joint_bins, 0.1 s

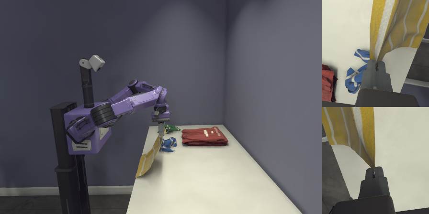R joints 126 42 71 97 -29 -112 -2, 501 -176 1070, 4 0 -100, 100 0 4, 2. L joints 128 27 66 93 -28 -101 -2, 501 91 1050, 4 1 -100, -100 1 -4, 2. Torso joints 701. Base. Camera 528 -1280 1456, -2 98 -21, 100 2 -3

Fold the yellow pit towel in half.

122 124 128 120 124 130 123 0 122 125 128 120 125 130 123 6 128 128 128 128
